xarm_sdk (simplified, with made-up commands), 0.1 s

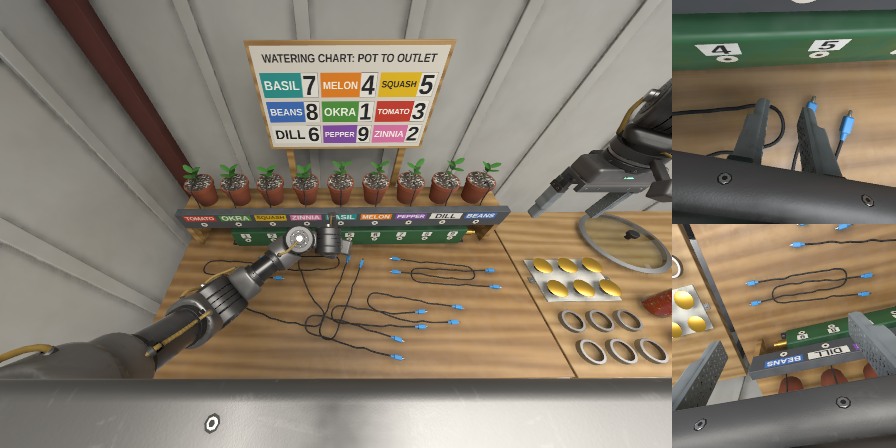R 427 -467 441, 0 0 -100, 0 100 0, 110. L 560 -5 93, 47 -12 -88, -26 -96 0, 27. Base. Head 0 52. Camera 126 0 783, 62 0 -79, 0 -100 0
right.set_servo_cartesian([427.1, -467.2, 440.6, 180.0, 0.0, 180.0])
right.set_gripper_position(850)
left.set_servo_cartesian([560.3, -4.7, 93.5, -179.8, -28.8, -15.4])
left.set_gripper_position(206)
base.move(0.0, 0.0, 0.0)
head.move(-0.1, 51.9)

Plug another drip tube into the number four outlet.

right.set_servo_cartesian([426.7, -467.1, 440.8, 180.0, 0.0, 180.0])
left.set_servo_cartesian([559.5, -41.6, 89.3, -179.7, -28.8, -19.4])
base.move(-0.1, 0.0, 0.0)
